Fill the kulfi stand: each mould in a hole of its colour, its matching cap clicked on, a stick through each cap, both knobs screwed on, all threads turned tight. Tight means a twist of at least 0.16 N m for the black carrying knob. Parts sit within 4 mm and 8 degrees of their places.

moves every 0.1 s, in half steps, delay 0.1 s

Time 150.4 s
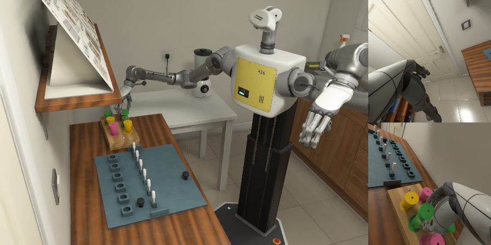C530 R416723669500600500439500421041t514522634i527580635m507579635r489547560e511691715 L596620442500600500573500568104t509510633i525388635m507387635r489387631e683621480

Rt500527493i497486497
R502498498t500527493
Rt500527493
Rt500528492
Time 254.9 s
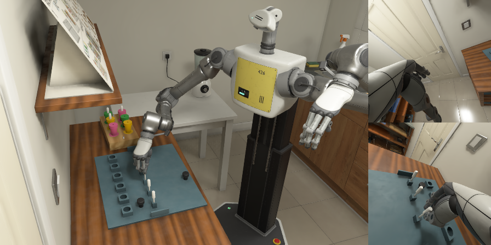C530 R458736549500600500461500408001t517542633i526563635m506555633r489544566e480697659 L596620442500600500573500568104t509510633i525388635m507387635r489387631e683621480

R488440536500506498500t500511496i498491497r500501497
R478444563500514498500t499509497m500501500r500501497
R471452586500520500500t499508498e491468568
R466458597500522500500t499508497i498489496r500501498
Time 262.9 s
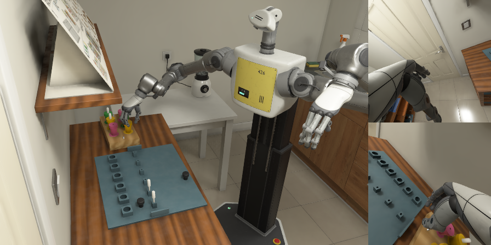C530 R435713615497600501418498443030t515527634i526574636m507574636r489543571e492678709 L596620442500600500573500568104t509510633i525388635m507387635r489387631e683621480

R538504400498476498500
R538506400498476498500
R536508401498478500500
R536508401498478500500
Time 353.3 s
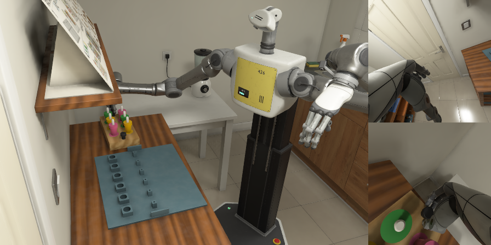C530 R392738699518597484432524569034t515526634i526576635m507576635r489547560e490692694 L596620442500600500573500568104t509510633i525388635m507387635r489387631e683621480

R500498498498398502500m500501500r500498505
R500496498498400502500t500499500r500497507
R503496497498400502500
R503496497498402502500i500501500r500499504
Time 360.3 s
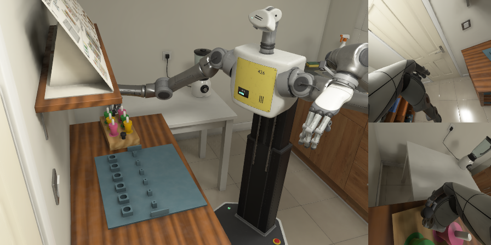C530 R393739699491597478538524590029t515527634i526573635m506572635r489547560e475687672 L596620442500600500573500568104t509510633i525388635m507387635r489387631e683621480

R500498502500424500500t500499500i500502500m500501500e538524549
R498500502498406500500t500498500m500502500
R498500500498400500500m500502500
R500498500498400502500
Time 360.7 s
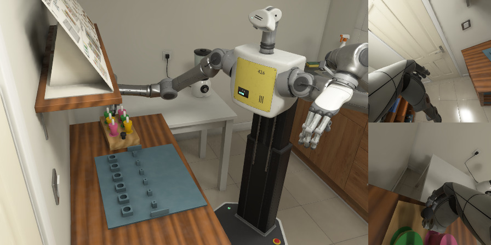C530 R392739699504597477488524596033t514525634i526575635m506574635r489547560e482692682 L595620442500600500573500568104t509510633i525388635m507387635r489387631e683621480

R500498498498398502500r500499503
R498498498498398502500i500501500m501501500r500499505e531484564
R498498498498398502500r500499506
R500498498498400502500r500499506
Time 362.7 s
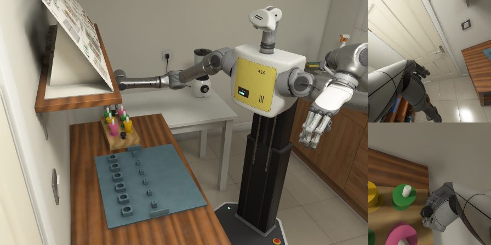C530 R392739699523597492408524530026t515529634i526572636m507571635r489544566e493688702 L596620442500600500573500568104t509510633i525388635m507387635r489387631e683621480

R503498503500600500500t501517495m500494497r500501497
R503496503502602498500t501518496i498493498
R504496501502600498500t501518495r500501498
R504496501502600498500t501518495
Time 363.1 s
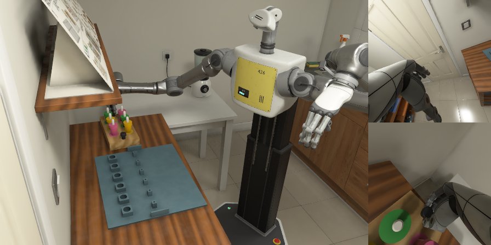C530 R393739699511597478454525585027t515528634i526572635m506571635r489545562e488692690 L596620442500600500573500568104t509510633i525388635m507387635r489387631e683621480

R504496501500600498500t501518495m500494498r500501499
R504496501500588498500t501518495r500502499
R504496501502566498500t501518495
R502496500502542498500t501510498i500496499m500497499r499500500
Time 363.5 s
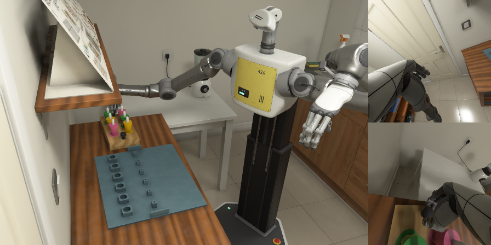C530 R393739699494597476521525595027t515529634i525572635m506571635r489546560e479690676 L596620442500600500573500568104t509510633i525388635m507387635r489387631e683621480

R502496502500518498500t500501500i500499500m500499500r500499501
R500496502500496498500t500499500i500501500m500501500
R500496502500474500500
R498498502498450500500t500500499i500501500m500501500
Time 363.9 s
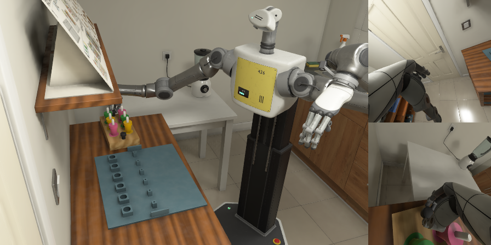C530 R393739699491597478537523590029t515527635i526573635m506572635r489546561e475688673 L596620442500600500573500568104t509510633i525388635m507387635r489387631e683621480

R498500502498424500500t500499500i500502500m500501500e536520551
R498498502500408500500t500497500i500503500m500503500
R500498500500400500500i500502500
R500498500498398502500
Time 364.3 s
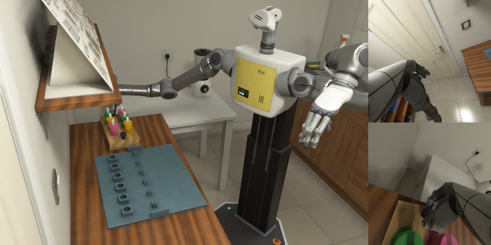C530 R392739699504597477489523597033t514525634i526575635m506574635r489546561e483692682 L595620442500600500573500568104t509510633i525388635m507387635r489387631e683621480

R498498498498400502500r500498504
R498498498498400502500t500501500r500499506
R498498498498400502500m500501500r500499506
R500498498498398500500i500501500r500499506
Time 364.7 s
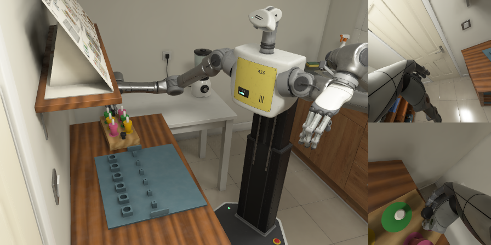C530 R392739698519597486426524562036t514524634i526576635m506576635r489544564e490691695 L596620442500600500573500568104t509510633i525388635m507387635r489387631e683621480

R502496498498398500500
R503496497496400501500r500499503
R503496497496402501500
R502496498498412502500t501503500i500497500m501497500r500500501
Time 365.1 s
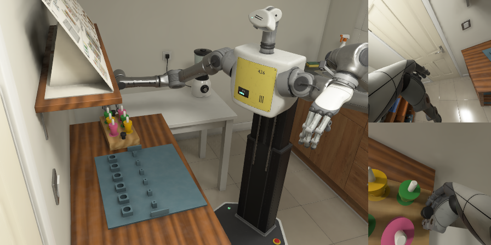C530 R392739698525597503403525494036t514525634i526577635m506577635r489543570e492685704 L596620442500600500573500568104t509510633i525388635m507387635r489387631e683621480

R502496498498432502500t501505500i500493500m501494500
R502496498498458502500t501505500i500495500m500491500
R502496500498482500500t501504500i500501500m499500500
R504496501498504500500t500506499i499497499m500499499
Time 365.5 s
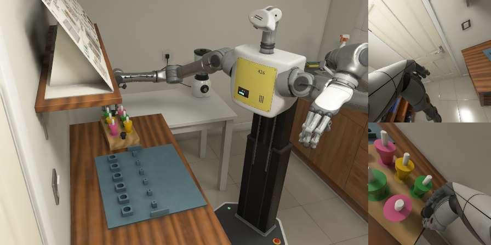C530 R392739698520597514419524447029t515528634i526573636m507573636r489543571e488679705 L595620442500600500573500568104t509510633i525388635m507387635r489387631e683621480

R503496503498524500500t501511497i499494498m500497498r500500497
R502498502500550500500t501512497i499492498m500494498
R501498504500576500500t501512497i499492498m500493498r500500497
R501498504500592500500t501513497i499492498r500500497
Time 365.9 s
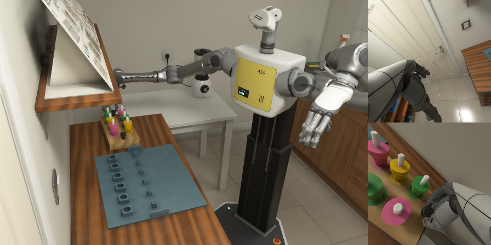C530 R392739698522597509411524462028t515529634i526573635m507573635r489543569e490680705 L595620443500600500573500568104t509510633i525388635m507387635r489387631e683621480

R501498504502600500500t501514496i499491498m500493498r500500497
R502498502502600500500t501516496i499490498m500492498r500500497
R503498503500600500500t501517495r500501497
R503496503500600500500t501517495r500501497
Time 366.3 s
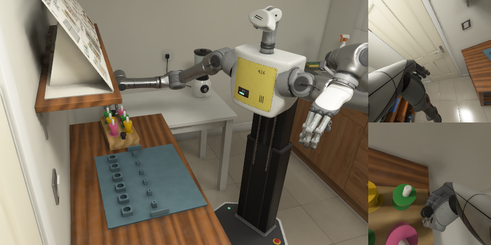C530 R392739698523597492408524530027t515529634i526572635m507572635r489543566e493688702 L596620442500600500573500568104t509510633i525388635m507387635r489387631e683621480

R503496503502600498500t501517495m499493497r500501497
R503496503502600498500t501518495i498492498
R504496501502600498500t501518495r500501498
R504496501500600498500t501518495
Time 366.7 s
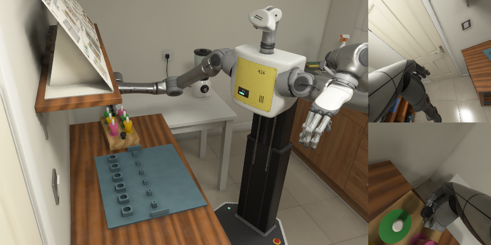C530 R393739699511597478454524585027t515528634i526571635m507571635r489545562e488693690 L596620442500600500573500568104t509510633i525388635m507387635r489387631e683621480

R504496501500600498500t501519495m500495498r500501499e447478433
R504496501500590498500t501519495r500501499
R504496501500568498500t501519495
R502496500500542498500t501519495
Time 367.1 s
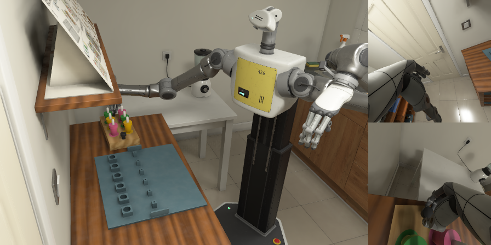C530 R393739699494597476522525594027t515528634i526572635m506571635r489546560e479690677 L596620442500600500573500568104t509510633i525388635m507387635r489387631e683621480

R502496500500518498500t501518495m500494498
Rt501518495
R500496502t501518495
Rt501518495
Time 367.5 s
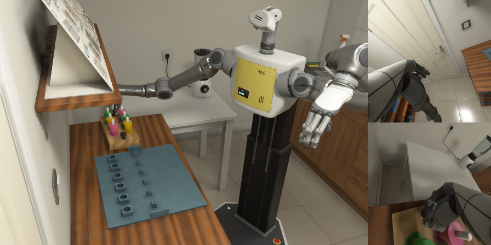C530 R393739698490597478540524589027t515529634i526572635m506571635r489546560e475688673 L596620442500600500573500568104t509510633i525388635m507387635r489387631e683621480

Rt500518495
Rt500510498i499495499m500497499
Rt500501500i500499500m500499500
R500496502500490500500t500499500i500501500m500501500
R500496502500474500500
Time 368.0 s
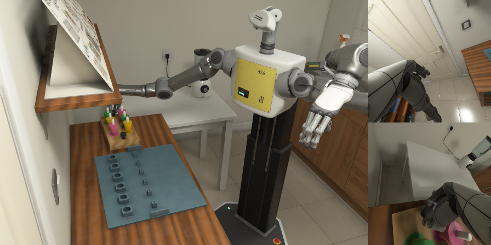C530 R393739698491597478540524589028t515528634i526573636m506572635r489546560e475687673 L596620442500600500573500568104t509510633i525388635m507387635r489387631e683621480

R498498502498450500500t500500499i500501500m500501500
R498498502498424500500t500499500i500502500m500501500
R500498502498406502500t500497500i500503500m500503500e546520563
R500498500498400502500m500504500
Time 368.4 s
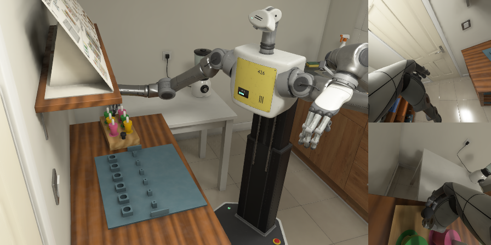C530 R392739699499597477506523597031t515526634i526574636m506573635r489546560e480691679 L595620442500600500573500568104t509510633i525388635m507387635r489387631e683621480

R500498500498400502500m500502500
R498500498498398502500r500499503
R498498498498398502500r500498506
R499498496498400502500t500501500r500498508e522476558
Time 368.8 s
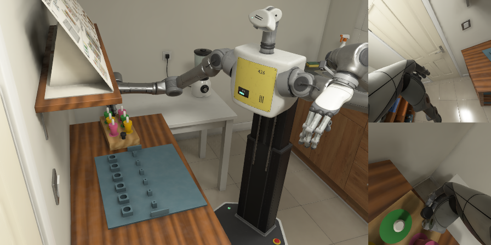C530 R392739699516597482438524575036t514524634i526576636m506576635r489546561e489692693 L596620443500600500573500568104t509510633i525388635m507387635r489387631e683621480

R500498498498400502500m501500500r500498507
R502498498498400502500r500499505
R503496497498400502500
R503496497498400502500
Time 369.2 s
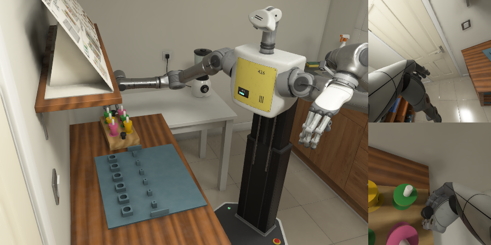C530 R392739698524597498404524512035t514525634i526576636m507576635r489543570e492686704 L596620442500600500573500568104t509510633i525388635m507387635r489387631e683621480

R502496498498412502500t501504500i500496500m500497500r500500501
R502496498498434500500t501505500i500494500m500495500
R502496498498458500500t501505500i500494500
R502496500498480500500t500501500i500498499m499500500
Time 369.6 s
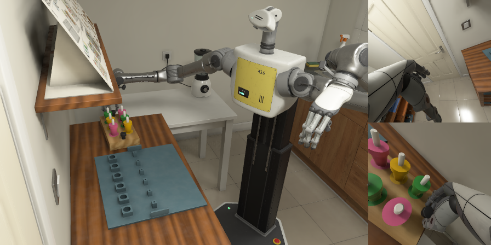C530 R392739698521597513416525452030t515528634i526575636m507574635r489543571e489678706 L595620442500600500573500568104t509510633i525388635m507387635r489387631e683621480

R503496503498504500500t501507498i499496499m500499499r500500499
R503498503498526500500t501514496i499493498m500495498r500500497
R502498502500550500500t502518495i499490497m500492497
R502498502500576500500t501516496r500500497
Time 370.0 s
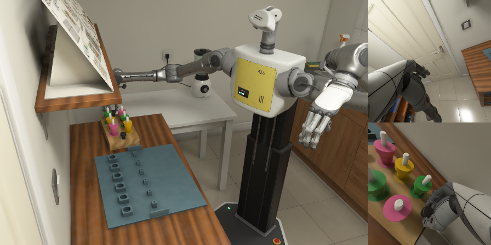C530 R392739698521597512416524452028t515529634i526574636m507573635r489543570e489678706 L595620442500600500573500568104t509510633i525388635m507387635r489387631e683621480

R501498504500594500500t501516496i498490498r500500497
R501498504502600500500t501516496r500500497
R503496503502600500500t501517495r500500497
R503498503502600500500t501517495m500494498r500501497
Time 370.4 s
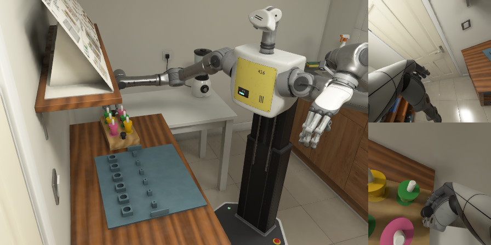C530 R392739698524597497404525512027t515529634i526573636m507572634r489543566e492685705 L596620443500600500573500568104t509510633i525388635m507387635r489387631e683621480

R503498503502600500500t501517495r500501497
R503496503502600500500t501517495r500501497
R503496503500600498500t501517495r500501498
R503496503500600498500t501518495
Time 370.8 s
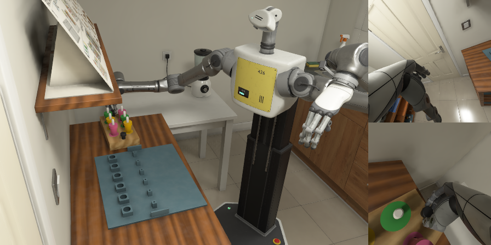C530 R393739699515597481438524575027t515529634i526572636m507571634r489544562e490691695 L596620442500600500573500568104t509510633i525388635m507387635r489387631e683621480

R504496501502600498500t501518495r500502499
R504496501502600498500t501518495
R504496501500590498500t501518495m500495499
R502496500500568498500t501518495
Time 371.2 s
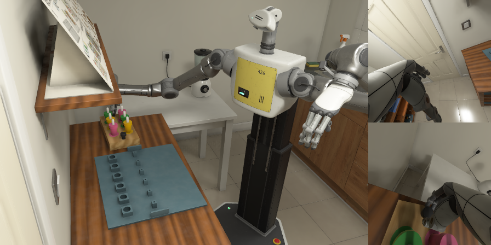C530 R393739699498597476506525597027t515529634i526572636m507571634r489546561e481691681 L596620442500600500573500568104t509510633i525388635m507387635r489387631e683621480

R502496500500542498500t501510498i499495499m500497499
R502496502500518498500t500501500i500499500m500499500
R500496502500496498500t500499500i500501500m500500499
R500496502500474500500m500501500
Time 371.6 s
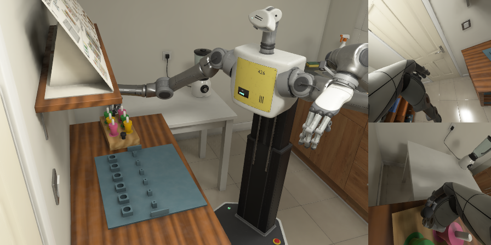C530 R393739699491597478539524589029t515527634i526573636m507572635r489546561e476687674 L596620442500600500573500568104t509510633i525388635m507387635r489387631e683621480

R498496502500450500500t500500499i500501500
R498498502500424500500t500499500i500501500m500501500
R498498502498408500500t500497500i500503500m500503500e544516563
R498498500498400502500
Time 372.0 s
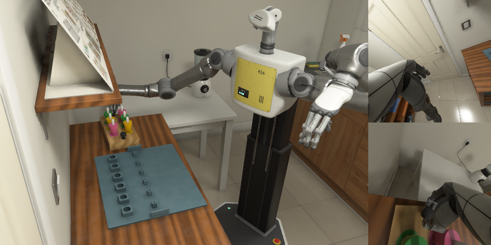C530 R392739699499597477506523597031t515526634i526574636m507573635r489546561e480691679 L595620442500600500573500568104t509510633i525388635m507387635r489387631e683621480

R500500500498398502500
R500498500498400502500t500500499i500501500r500498504
R498498498498400502500t500501500r500499506
R499498496498398502500m500501500r500499506
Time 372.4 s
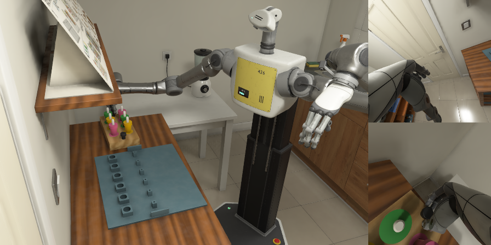C530 R392739699518597484432524569036t514524634i526577636m507576635r489545563e490690696 L596620443500600500573500568104t509510633i525388635m507387635r489387631e683621480

R501498496498398502500r500499506
R502496498498400502500r500498505
R502496498498400502500
R503496497498400502500
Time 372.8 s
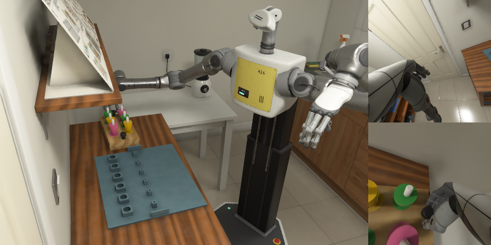C530 R392739698524597498404524512036t514525634i526577636m507577635r489544570e492686703 L596620442500600500573500568104t509510633i525388635m507387635r489387631e683621480

R503496497498412502500t500503500i500495499m500498500r500500501
R502496498498434500500t501506500i500493499m500494500
R502496500498458500500t501505500m500491500
R502496500t501504500i499500500m500496500
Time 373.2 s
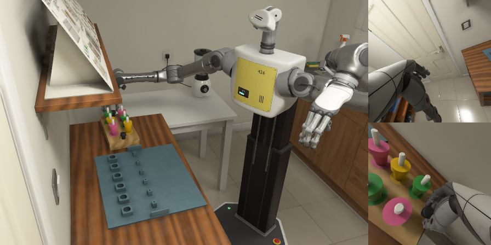C530 R392739698520597514418524449030t515528634i526574636m507573635r489543571e488678706 L595620442500600500573500568104t509510633i525388635m507387635r489387631e683621480

R504496501498504500500t500504499i499498499m500500499
R503498503498526500500t501510498i499495499m500498499r500501497
R502498502500550500500t501512497i499493499m500496498r500500497
R501498504500576500500t501511497m500495498r500500497
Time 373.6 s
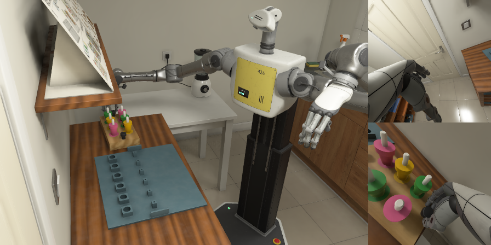C530 R392739698522597511413524457028t515529634i526574635m507573635r489544570e490680706 L596620443500600500573500568104t509510633i525388635m507387635r489387631e683621480

R501498504500592500500t501513497i499491498m500493498r500500497
R501498504502598500500t501515496r500500497
R503498505502600500500t501517496i499490498m499493498r500500497
R503498503502600500500t501517495r500500497
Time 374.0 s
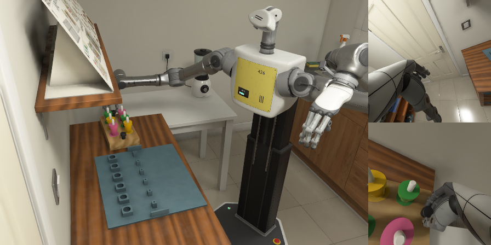C530 R392739698524597497404524512027t515529634i526573636m507572635r489544567e492685705 L596620442500600500573500568104t509510633i525388635m507387635r489387631e683621480

R503498503502600500500t501517495r500501497
R503498503500600498500t501517495i498491497m500494498r500501497
R503498503500600498500t501517495r500501497
R504498501502600498500t501518495
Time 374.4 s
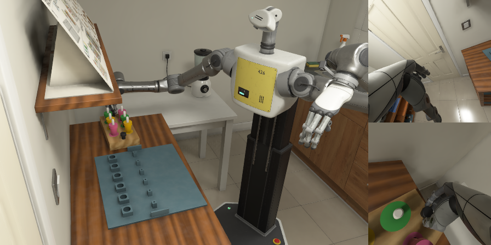C530 R393739699515597481438524575026t515529634i526572636m506571635r489544563e490691695 L596620442500600500573500568104t509510633i525388635m507387635r489387631e683621480

R504496501502600498500t501518495i499492498m500496498r500501499
R504496501500600498500t501518495r499502499
R504496501500590498500t501518495e450470440
R502496500500566498500t501518495
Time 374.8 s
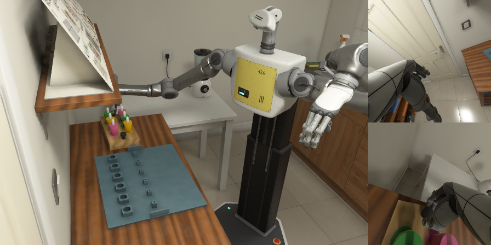C530 R393739699498597476507525597027t515528634i526572635m506571634r489546561e481691680 L596620442500600500573500568104t509510633i525388635m507387635r489387631e683621480

R502496500500542498500t501518495
Rt501518495
R500496502500504500500t501518495
Rt501517496
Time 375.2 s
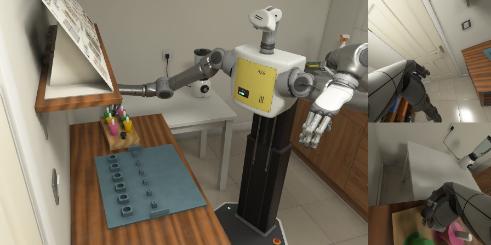C530 R393739698490597478539524589026t515529634i526572635m506571634r488547560e476687674 L596620442500600500573500568104t509510633i525388635m507387635r489387631e683621480

Rt500517495
Rt500510498i499495499m500497499
Rt500501500i500499500m500499500
R500496502500490500500t500499500i500501500m500501500
R500496502498474500500
